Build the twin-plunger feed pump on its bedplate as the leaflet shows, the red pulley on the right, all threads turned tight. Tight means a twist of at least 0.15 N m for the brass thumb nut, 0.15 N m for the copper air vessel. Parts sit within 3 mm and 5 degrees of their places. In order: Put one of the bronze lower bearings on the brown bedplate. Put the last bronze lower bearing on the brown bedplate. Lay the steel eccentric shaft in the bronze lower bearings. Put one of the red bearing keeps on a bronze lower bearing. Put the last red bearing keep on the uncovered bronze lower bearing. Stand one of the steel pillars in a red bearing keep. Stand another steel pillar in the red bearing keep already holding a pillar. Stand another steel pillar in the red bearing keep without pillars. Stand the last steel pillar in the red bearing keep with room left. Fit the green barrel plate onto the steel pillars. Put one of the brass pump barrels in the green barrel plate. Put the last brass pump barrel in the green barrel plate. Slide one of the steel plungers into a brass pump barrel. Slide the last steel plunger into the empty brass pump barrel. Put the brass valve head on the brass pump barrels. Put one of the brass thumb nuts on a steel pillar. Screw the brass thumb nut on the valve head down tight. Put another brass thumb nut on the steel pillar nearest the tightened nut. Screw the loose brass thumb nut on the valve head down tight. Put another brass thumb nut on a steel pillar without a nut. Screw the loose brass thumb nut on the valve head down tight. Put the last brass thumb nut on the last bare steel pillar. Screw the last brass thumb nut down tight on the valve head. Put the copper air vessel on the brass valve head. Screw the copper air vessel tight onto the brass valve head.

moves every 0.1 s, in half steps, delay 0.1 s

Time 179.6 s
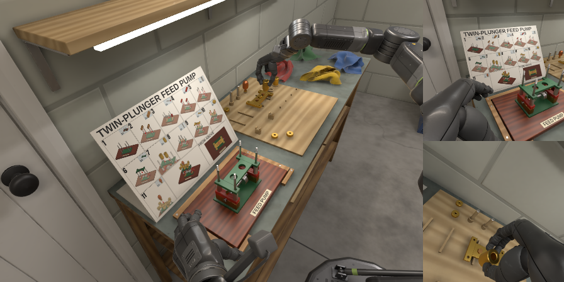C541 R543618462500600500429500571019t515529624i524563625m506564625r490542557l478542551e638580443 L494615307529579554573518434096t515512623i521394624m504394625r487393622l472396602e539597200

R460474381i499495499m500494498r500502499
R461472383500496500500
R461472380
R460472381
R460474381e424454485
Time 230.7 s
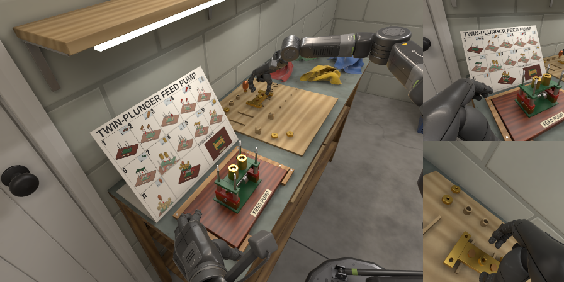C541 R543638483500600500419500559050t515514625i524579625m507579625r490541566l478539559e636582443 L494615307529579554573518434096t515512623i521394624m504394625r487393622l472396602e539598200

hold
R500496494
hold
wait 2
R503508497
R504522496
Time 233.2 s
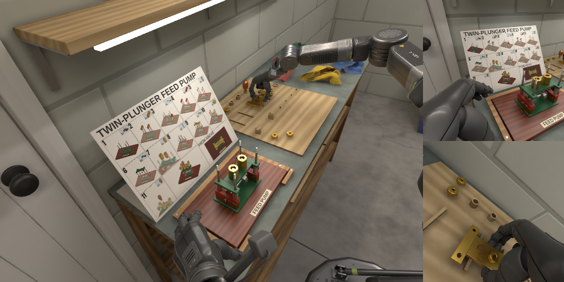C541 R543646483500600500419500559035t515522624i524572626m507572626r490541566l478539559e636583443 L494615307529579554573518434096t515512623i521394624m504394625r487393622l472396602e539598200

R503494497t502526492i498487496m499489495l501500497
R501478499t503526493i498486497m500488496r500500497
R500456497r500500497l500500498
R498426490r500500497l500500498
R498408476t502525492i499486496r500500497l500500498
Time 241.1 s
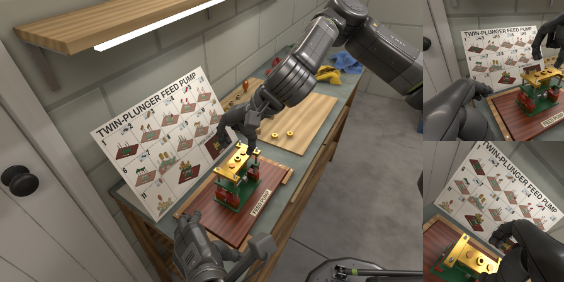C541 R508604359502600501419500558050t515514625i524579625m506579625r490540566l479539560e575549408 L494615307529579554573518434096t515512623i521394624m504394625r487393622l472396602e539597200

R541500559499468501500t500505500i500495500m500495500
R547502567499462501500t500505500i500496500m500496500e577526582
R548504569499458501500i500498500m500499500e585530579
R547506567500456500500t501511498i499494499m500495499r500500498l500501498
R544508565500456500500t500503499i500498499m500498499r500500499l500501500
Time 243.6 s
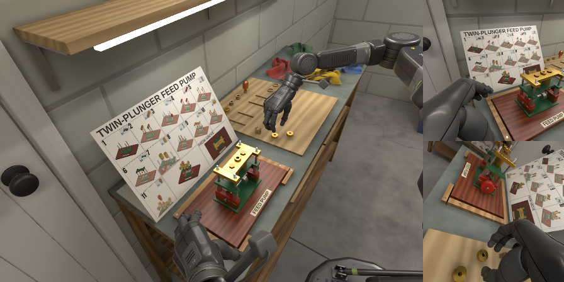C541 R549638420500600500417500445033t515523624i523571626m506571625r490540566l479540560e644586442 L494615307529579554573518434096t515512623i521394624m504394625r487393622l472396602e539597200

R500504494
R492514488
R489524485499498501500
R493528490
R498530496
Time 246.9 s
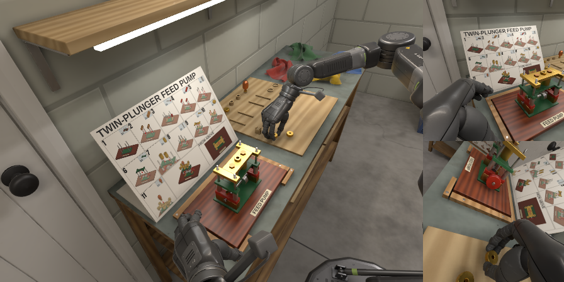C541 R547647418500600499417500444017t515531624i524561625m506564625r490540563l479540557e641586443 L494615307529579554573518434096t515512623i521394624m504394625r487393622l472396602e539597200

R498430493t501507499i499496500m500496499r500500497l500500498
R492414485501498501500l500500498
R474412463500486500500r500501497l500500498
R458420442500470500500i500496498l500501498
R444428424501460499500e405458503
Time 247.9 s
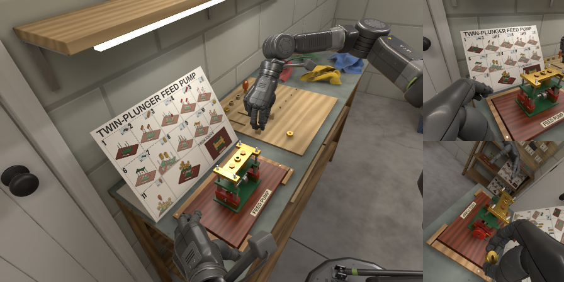C541 R529615394500600500445500416017t515530625i524561625m507564625r490542557l478542552e615574441 L494615307529579554573518434096t515512623i521394624m504394625r487393622l472396602e539597200

R433456411500456500500t501511497i499495499e380470447
R434460409500458500500e383474438
R434468409499458501500r500501499e387486431
R435474411499458501500e392490422
R434480412500456500500e394492408
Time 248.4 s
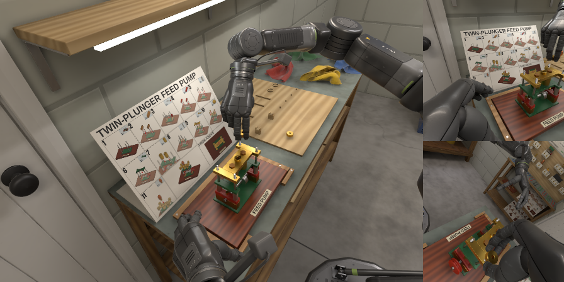C541 R512605373500600500478500402016t515531624i524561626m506564625r490543556l478542551e588567428 L494615307529579554573518434096t515512623i521394624m504394625r487393622l472396602e539597200

R436484414500458500500e397494397
R440490418500458500500
R447498427500462500500
R462510446499474501500
R479524470500488503500
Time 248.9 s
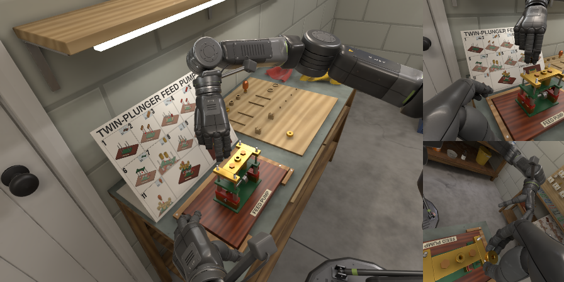C541 R497603354501600500512499401016t515531624i524561626m506564625r490543556l478542551e564567404 L494615307529579554573518434096t515512623i521394624m504394625r487393622l472396602e539597200

R493520490500496503500
hold
R501500501500500500500
R503498500
hold
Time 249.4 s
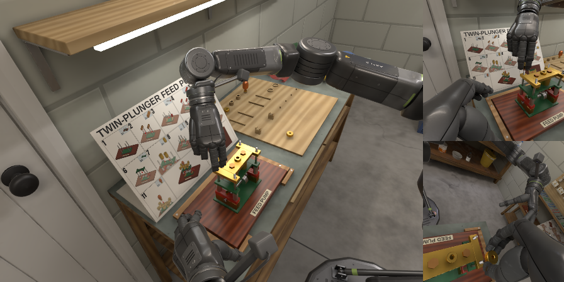C541 R495607351500600499516499401016t515531624i524561626m506564625r490543556l478542551e560569398 L494615307529579554573518434096t515512623i521394624m504394625r487393622l472396602e539597200

hold
hold
R504496504
R504498504
R504498504
hold
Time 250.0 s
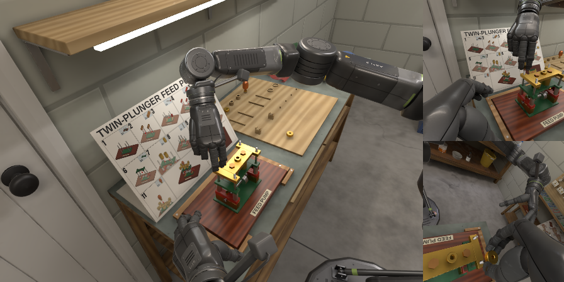C541 R495607351500600500515500401016t515531624i524561626m506564625r490543556l478542551e560569398 L494615307529579554573518434096t515512623i521394624m504394625r487393622l472396602e539597200

hold
hold
R506504505497500500500
R506510508496500502500
R505514510
R503514506
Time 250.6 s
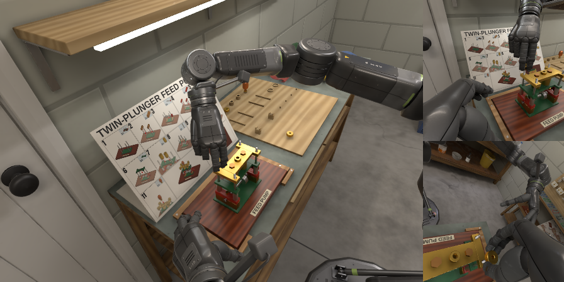C541 R496609352500600498515498401016t515531624i524561626m506564625r490543556l478542551e561571400 L494615307529579554573518434096t515512623i521394624m504394625r487393622l472396602e539597200

R504516501
R503516500
R500508497503500500500
R498502496506506500500e497492492
R498498496506542500500
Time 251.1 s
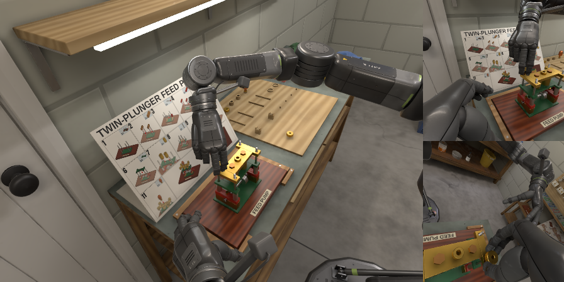C541 R496612352500600500515499401016t516530624i524560626m506563625r490543556l478542551e560572400 L494615307529579554573518434096t515512623i521394624m504394625r487393622l472396602e539597200

R497498497501582501500e549468564
R499498499499608501500
R500498500499614501500
R500498500499608501500t499511497e555430532
R500498500499602501500
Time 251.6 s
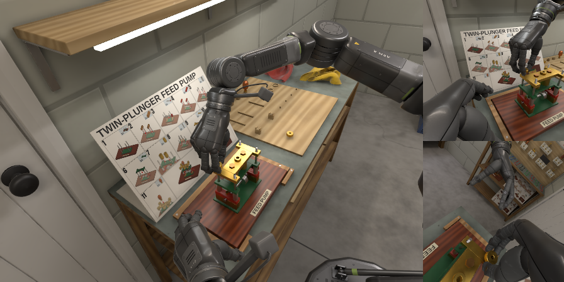C541 R495612352501600501447501415016t516530624i524560626m506563625r490543556l478542551e570564412 L494615307529579554573518434096t515512623i521394624m504394625r487393622l472396602e539597200

R500498500499594501500e536398473
R500498500499592501500e526386439
R500498500499590501500
R501498501500592500500e512392389
R501498501500596500500e500422391
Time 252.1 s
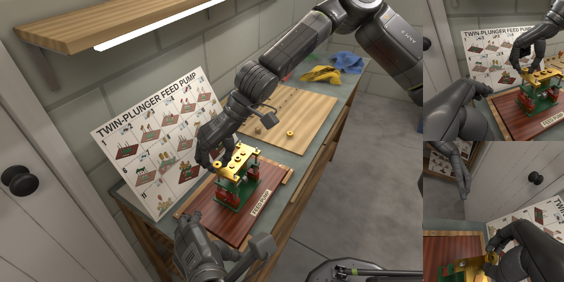C541 R495612351500600500401500484016t515530624i524560625m506563625r490543556l478542551e579536399 L494615307529579554573518434096t515512623i521394624m504394625r487393622l472396602e539597200

R500498503500602500500t500510497i499497499m501496498e482466416
R500500503501608501500t500507498i499498499m501496498e461514451
R502498504501612501500i499497499e443544467
R503498503500614500500t501509498e431564469
R503498503500614500500t502511497m499495498e426580468
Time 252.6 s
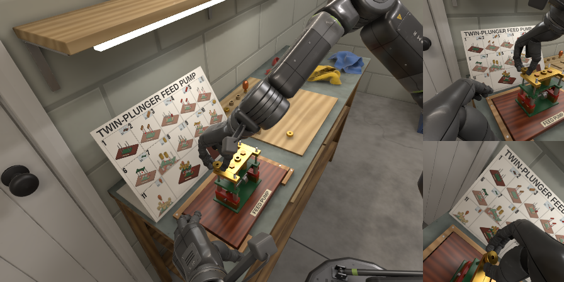C541 R495612352500600500424500565017t514530624i524560625m507564625r490543556l478542551e570537386 L494615307529579554573518434096t515512623i521394624m504394625r487393622l472396602e539597200

R504500504500616500500i499496498e430576449
R506500503500614500500
R507498501500614500500e445574433
R507498501500610500500i499495499e445592441
R507502504500604497500e462568427 Le500504500
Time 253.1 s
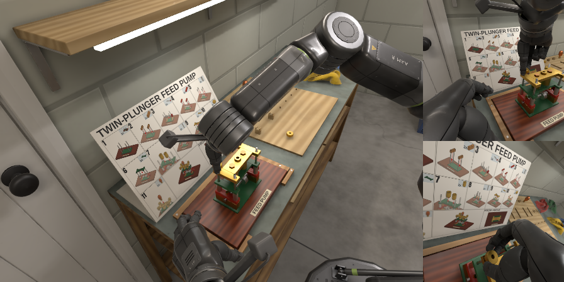C541 R495612352499600500509500600016t516531624i524561625m506564625r490543556l478542551e556556373 L494615307529579554573518434096t515512623i521394624m504394625r487393622l472396602e539597200

R507500501500584497500e482524419 Le501502499
R507496498500546500500
hold
hold
R504496501t499508498i499495499m500496499
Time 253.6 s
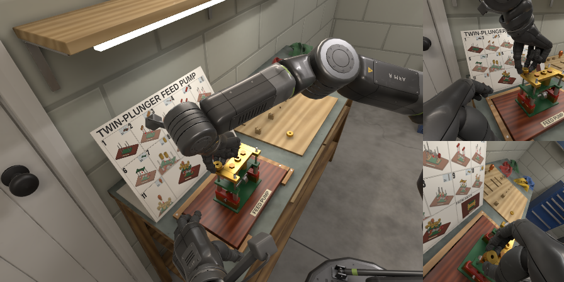C541 R495612352500600501546500589016t517530624i524561626m506563624r490543556l478542551e554558363 L494615307529579554573518434096t515512623i521394624m504394625r487393622l472396602e539597200

R506494503499492499500t499503499i500498499m500499499
R504496504499456499500t500499500i500501500m500501500e507488539
R504496504499412499500t500499500i500502500e515482581
R503494503499384501500t500499500i500502500m500502500
R501494501499374501500t500498500i500502500m500503500
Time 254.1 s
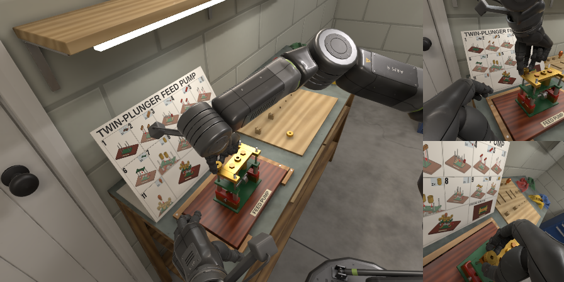C541 R495612352500600500502500600021t517528624i524563626m506564624r490543556l478542551e557555375 L494615306529579554573518434096t515512623i521394624m504394625r487393622l472396602e539597200

R500496500499372501500t499498500i500503500m500503500
R501498499500372500500m500501500
R503496500499372501500i500503500r500499501l500499501
R503496500499372501500i500503500m500501501r500499502e550514605
R504496501499372501500t499500500r500498506l501498505
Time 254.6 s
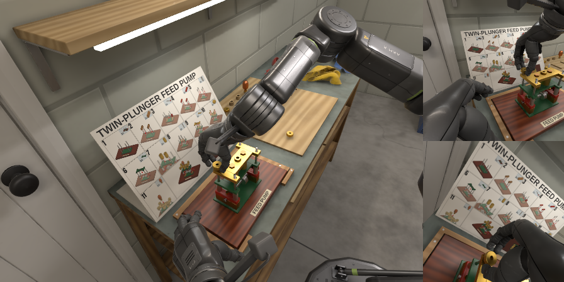C541 R495611352501600500420500561025t516526624i524567626m506567624r490542556l478541551e565553395 L494615307529579554573518434096t515512623i521394624m504394625r487393622l472396602e539597200

R504498498499372501500r500499504l501499504
R503498500499382501500e536550574
R501498501499392501500r500498503l501499503
R501496501499400501500r500498504
R501498501499402501500l501499503
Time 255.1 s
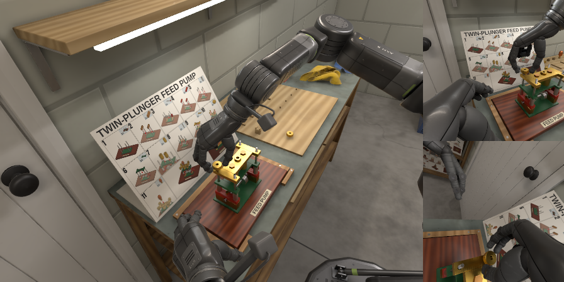C541 R495611352501600501408501461027t516526624i524568626m506568625r490539563l479539557e574564416 L494615307529579554573518434096t515512623i521394624m504394625r487393622l472396602e539597200

R501496501499402501500r500500502l500500502e482578505
R501498501499398501500r500501501e458600481
R503500500499388499500r500501501
R504502501499380499500
R503496500499376501500
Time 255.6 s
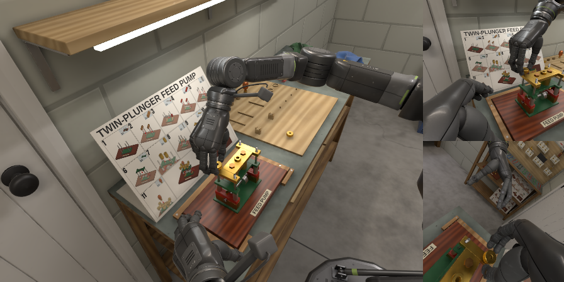C541 R495611352501600500472501404027t515526624i524568626m506568625r490540566l479539559e565582410 L494615307529579554573518434096t515512623i521394624m504394625r487393622l472396602e539597200

R504496498499402501500
R504498498500446500500
R504498501m500501500
hold
Rt500499500
